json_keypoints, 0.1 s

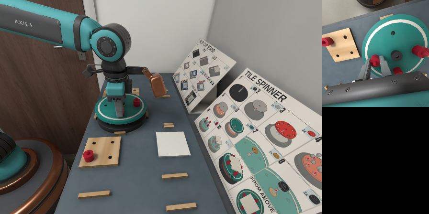R 615 -341 94, 0 0 -100, 35 94 0, 25. Base. Camera 526 -763 422, 41 69 -59, 88 -46 7
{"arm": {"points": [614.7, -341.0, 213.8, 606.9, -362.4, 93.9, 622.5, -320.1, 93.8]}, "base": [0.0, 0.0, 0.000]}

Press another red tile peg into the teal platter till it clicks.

{"arm": {"points": [614.1, -341.1, 215.1, 610.9, -350.9, 95.1, 617.8, -331.9, 95.1]}, "base": [0.0, 0.1, 0.000]}
